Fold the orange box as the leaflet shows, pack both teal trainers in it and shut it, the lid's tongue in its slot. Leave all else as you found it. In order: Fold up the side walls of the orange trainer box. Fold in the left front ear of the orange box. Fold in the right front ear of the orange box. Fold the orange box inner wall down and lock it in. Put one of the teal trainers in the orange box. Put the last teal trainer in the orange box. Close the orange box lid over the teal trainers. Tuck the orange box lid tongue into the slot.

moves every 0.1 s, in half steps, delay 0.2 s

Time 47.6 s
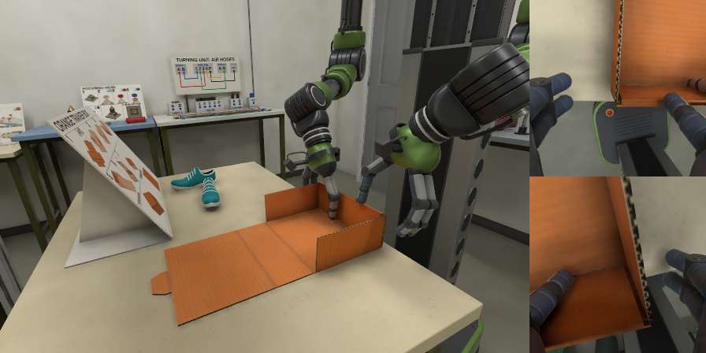C520 R531572396505599511472491596087t500448646i512552647m488551647e567492477 L550558355473596502462487591086t500553646i512449647m488449647e636492393

R500512508t500505501 L500534502
R495502503 L501534504
R487494497 L500536506t500497501
R479486491 L500542506
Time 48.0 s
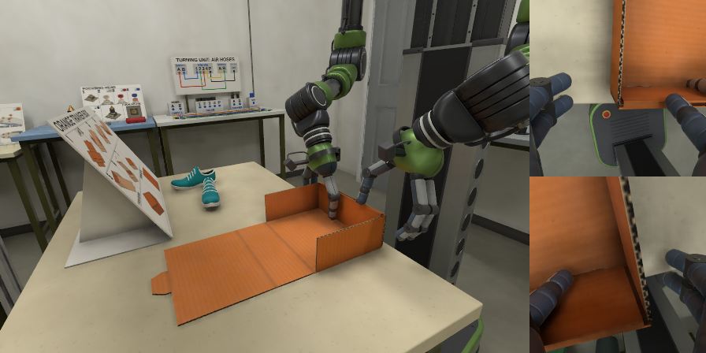C520 R531572396505599511472490596087t500448646i512552647m488551647e567492477 L550559354470595505462483591088t500555645i512449647m488449647e635492392

R477484489 L500542508t500495502
Rt500499500 Lt500494503
Rt500496499 L502540510t500492503
Rt500495499
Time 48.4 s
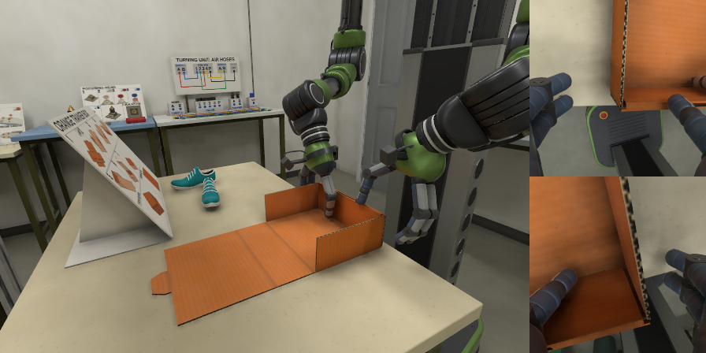C520 R529570396505599515472487595083t500452646i512552647m488551647e565492475 L549560354469595508463480591090t500557644i512449647m488449647e634492391

Lt500491504
Lt500490504
Lt500489504
Lt500488503
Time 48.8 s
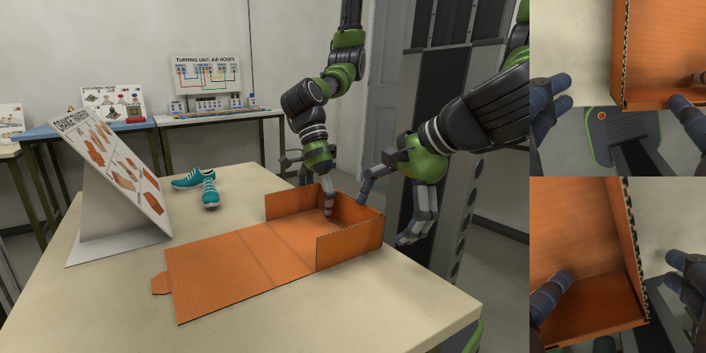C520 R528570395504599515472487595087t500448646i512552647m488551647e565492474 L549560354468594509463478590090t500557644i512449647m488449647e634492391

Lt500488503
Lt500487503
R496500499 L501540510t500486503
R496502499
Lt500486502
Lt500485502
hold
Lt500485502
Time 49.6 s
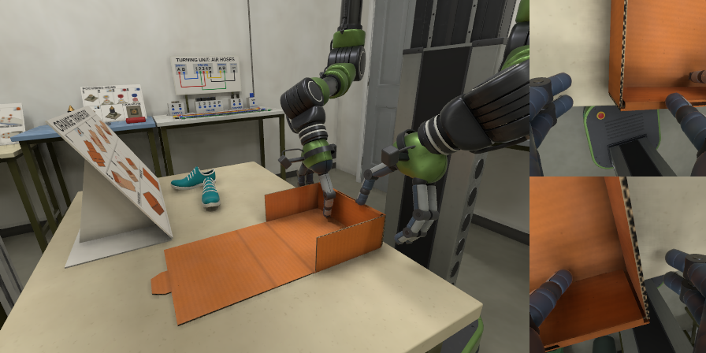C520 R528570395504599515472487595087t500447646i512552647m488551647e564492474 L549560354468594510463478590089t500555645i512449647m488449647e634492391

Lt500485502
Lt500485502
L501544506t500484502
L501546506
L501548506
L501548506
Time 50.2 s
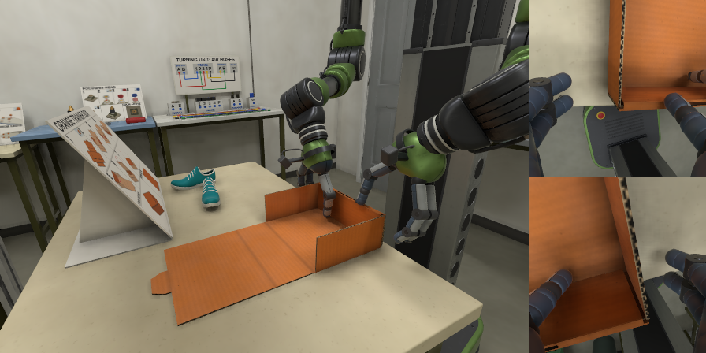C520 R528570395504599515472487595087t500447646i512552647m488551647e564492474 L549560354468594510463478590088t500554645i512449647m488449647e634492391

Lt500483502
L501548506
hold
hold
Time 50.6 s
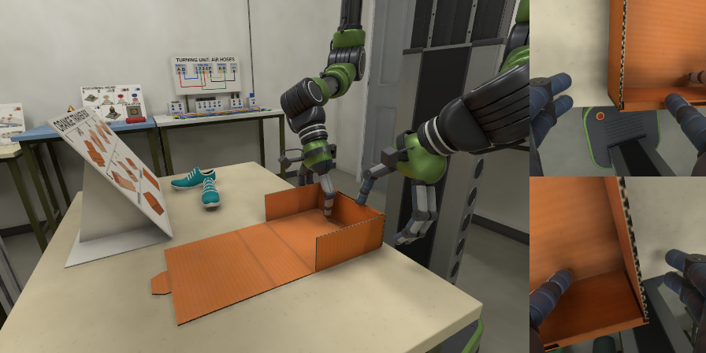C520 R528570395504599515472487595087t500447646i512552647m488551647e564492474 L549560354467594510464477590088t500554645i512449647m488449647e633492391

Lt500482503
L501542506t500481503
L501534506
L501524506t500480502
L501516506
L501508506
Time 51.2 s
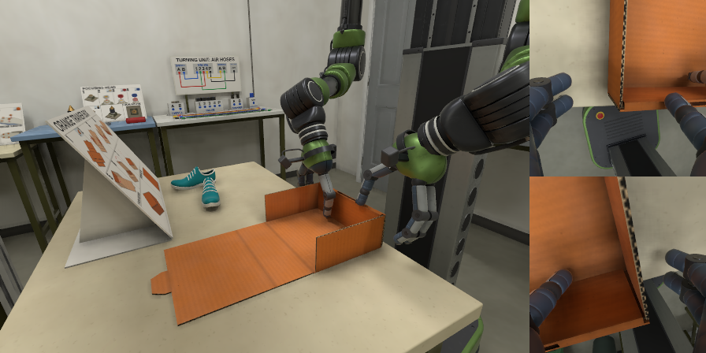C520 R528570395504599515472487595087t500447646i512552647m488551647e564492474 L549560354468594510464478590088t500554646i512449647m488449647e633492391

L501500504
R498478499 L502492501
R493440498 L502484500t500485500
R490406501499498502500 L502470500t500496500
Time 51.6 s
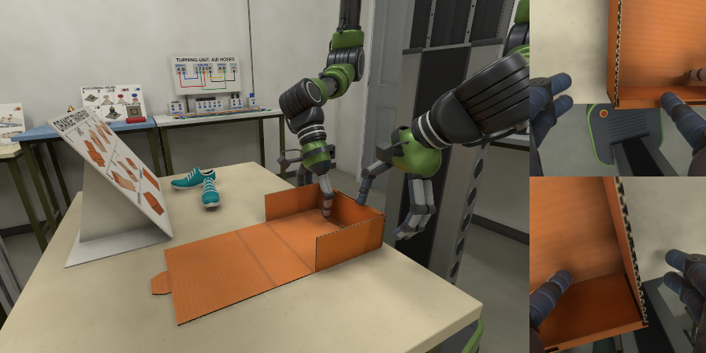C520 R527570395505599515472487595087t500447646i512552647m488551647e564492474 L549559355471595506462482591079t500545647i512449647m488449647e635492392

R489392507497496505500 L504462499494498500500t500511499
R491406515493492512500 L505462497493498504500t500515499
R491436521487488520500 L508466492487498507500t500513499
R492464527482482525500 L509472485484496510500t500507499
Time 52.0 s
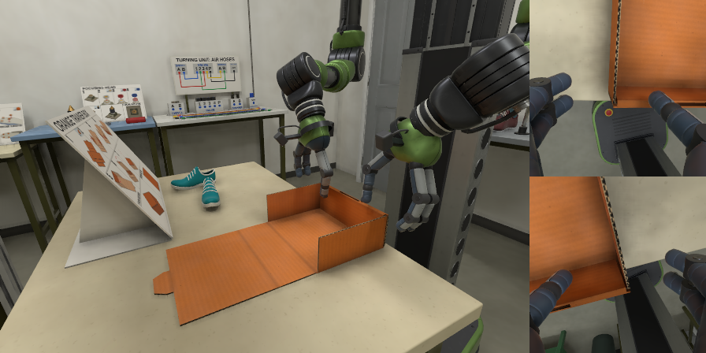C520 R525555395503599514471488595088t500447646i512552647m488551647e566492476 L549554354472596502461487591076t500542647i512449647m488449647e636492393

R494478526480480528500 L510476483483496513500
R494484526479480530500 L510478483483496513500
R494486524479480530500 L510480483483496513500t500501500
R494486524479480530500 L510480483481496513500
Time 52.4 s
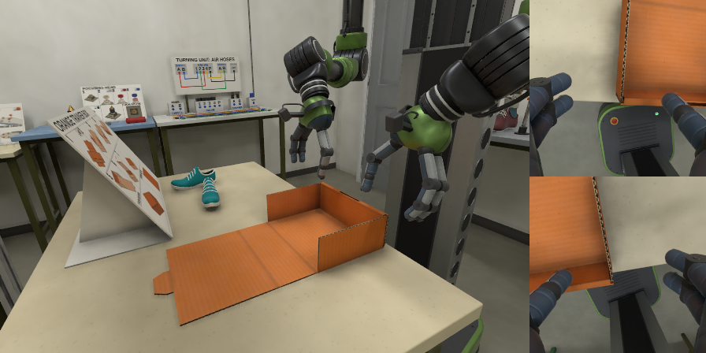C520 R524548399487599503463492592088t500447646i512552647m488551647e571492484 L551549352466594493460492591085t500552646i512449647m488449647e640492396

R494484524479480530500 L512480482481496513500
R495486522482484525500 L509482487485496512500
L506490492
hold
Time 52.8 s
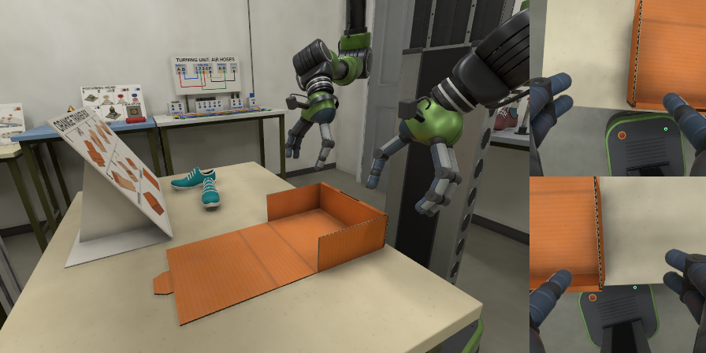C520 R522545402470595489453496588088t500447646i512552647m488551647e578490494 L552546348459590483459499591086t500552646i512449647m488449647e644491400

hold
hold
hold
hold
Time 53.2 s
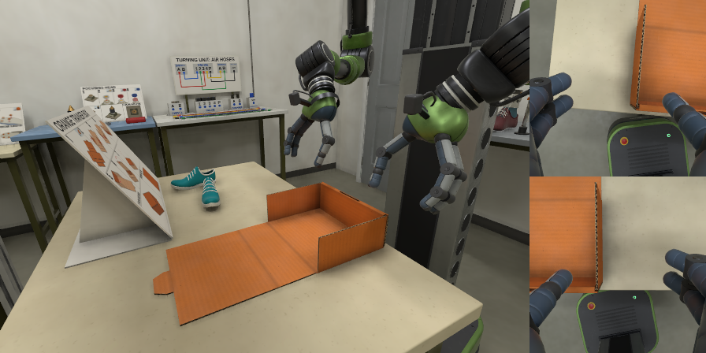C520 R522544403466593484451497587088t500447646i512552647m488551647e581489498 L552545347457588480458500591086t500552646i512449647m488449647e645491402

R500500502
Lt500501500i500498500m500498500
Lt500507501i500493501m500493501
Lt500511501i500485501m500488501
Lt500516501i500485501m500486501
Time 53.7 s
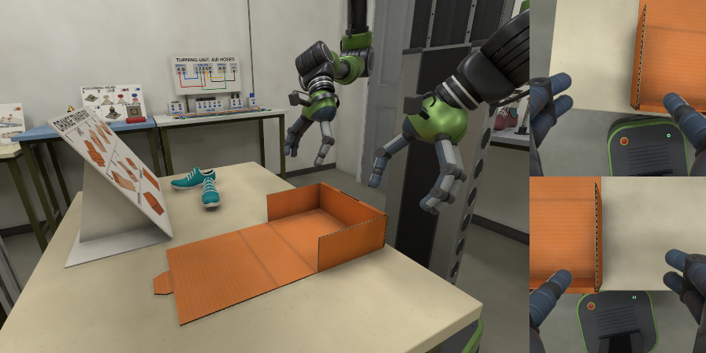C520 R521544403466593485451497587088t500447646i512552647m488551647e581489498 L552545347458588480458500591087t500553646i512449647m488449647e645491402

Lt500515499i500485499m500485499
Lt500511499m500489499
Lt500505499m500494499
hold
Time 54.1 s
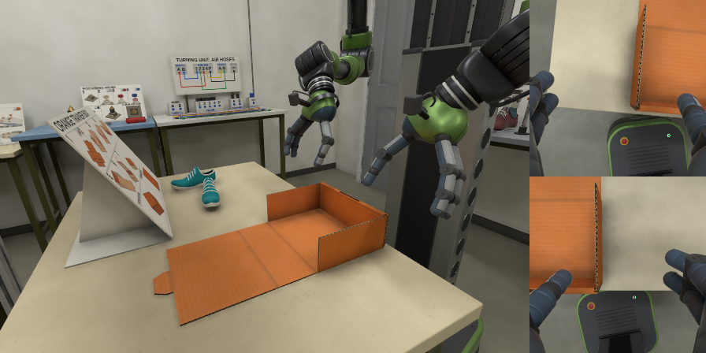C520 R521544403467593485451497587088t500447646i512552647m488551647e581489498 L552545347458588480458500591121t500570647i512431648m488432648e645491402

hold
Rt500499500i500501500m500502500
Rt500493501i500507501m500507501
Rt500487501i500511501m500514501
Rt500483501i500513501m500514501
Rt500488500i500514499m500514499
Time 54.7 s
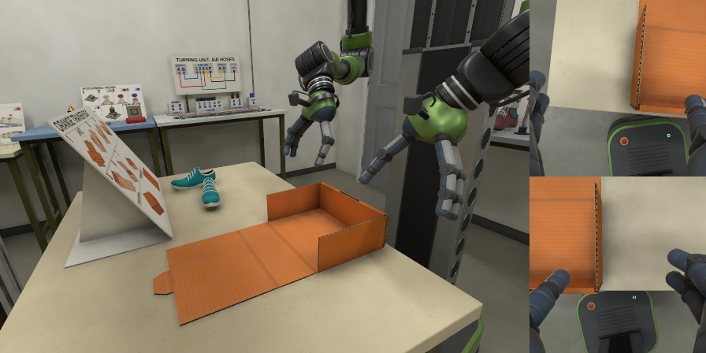C520 R521544403466593485451497587097t500443646i512556647m488556647e581489498 L552545347458588480458500591126t500575646i512426647m488426647e645491402

Rt500491499i500511499m500509499
hold
hold
hold
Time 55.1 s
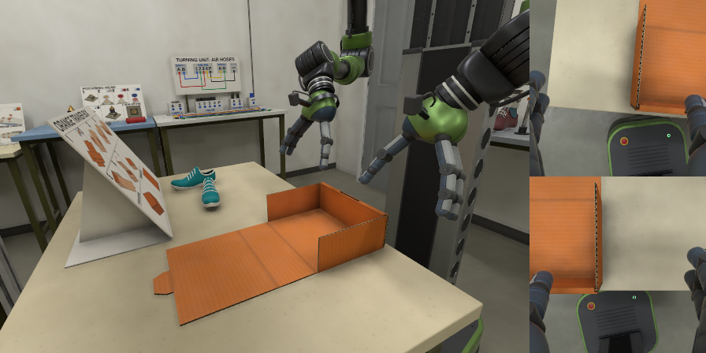C520 R521544403466593485451497587126t500426646i512573647m488573647e581489498 L552545347458588480458500591126t500575646i512426647m488426647e645491402

B499498504
B496493514
B493486527
B490479541
B487473554
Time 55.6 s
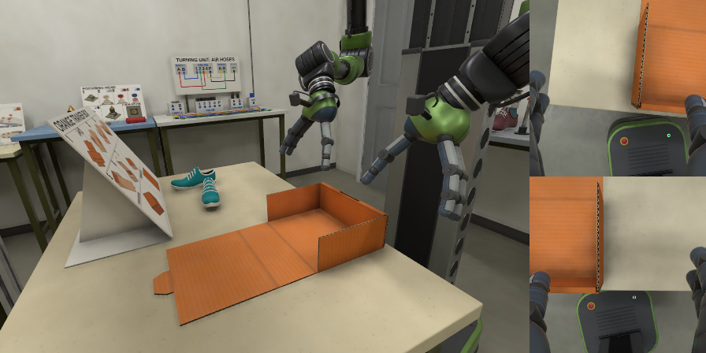C520 R522544403467593484449496586126t500425646i512574647m488574647e580489499 L554545347458588480456500590126t500575646i512426647m488426647e646491404

B484467563
B483464569
B483462573
B484463573
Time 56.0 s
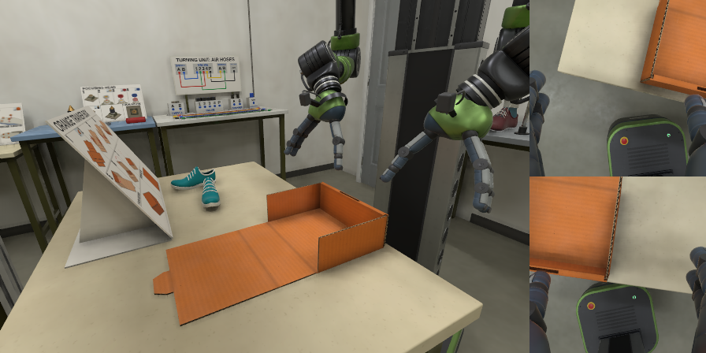C520 R527544401469593479437497577126t500425646i512574647m488574647e570489505 L567545351461588474443500582126t500575646i512426647m488426647e650490421

B484464570
B485468564
B487472554
B490478542
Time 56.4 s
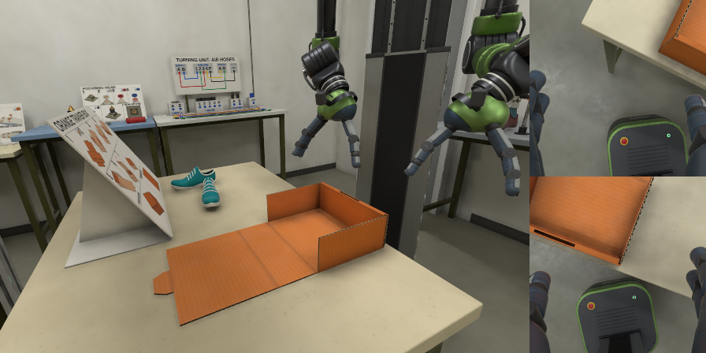C520 R535544400475593473422497562126t500425646i512574647m488574647e554489510 L584545360468588466427500568126t500575646i512426647m488426647e650491446

B493485529
B496493515
hold
hold
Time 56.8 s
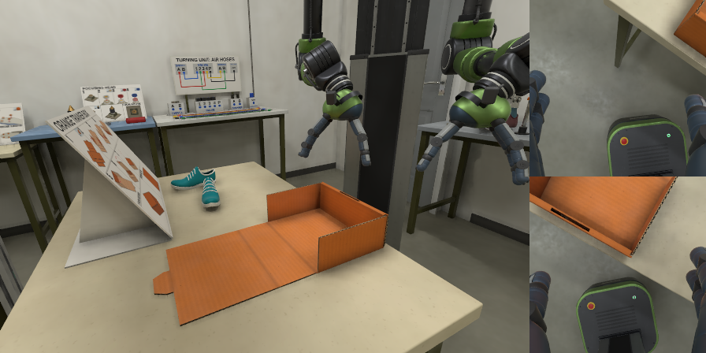C520 R539544401479593470414497551126t500425646i512574647m488574647e544489512 L593544367473588462418500558126t500575646i512426647m488426647e647491461

hold
hold
hold
R449488501498508500500t500502500i500498500m500498500 Lt500499500i500502500m500502500
